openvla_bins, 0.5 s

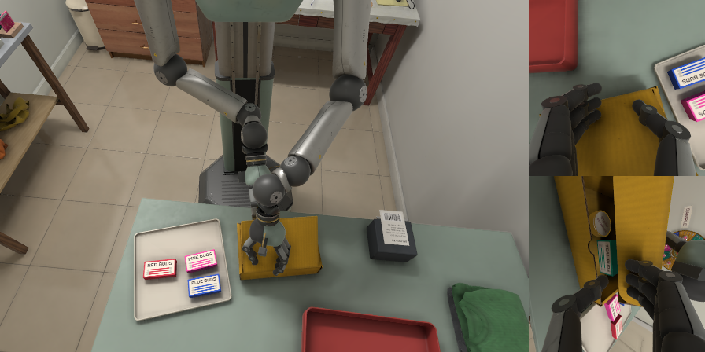R -9 113 904, 9 99 8, 13 7 -99, 25, tips 0 -22 145, 23 21 147, 0 20 147, -23 21 147. L 6 236 834, -2 87 49, -98 -13 18, 45, tips 0 32 145, 23 -30 146, 0 -31 146, -23 -31 147. Base. Camera 942, 6 -53 -84

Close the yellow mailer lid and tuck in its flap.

126 134 155 150 126 131 53 128 128 128 128 128 128 128 128 128 128 128 128 127 126 136 128 128 128 94 128 128 128 128 128 128 128 128 128 128 128 128 128 128 128
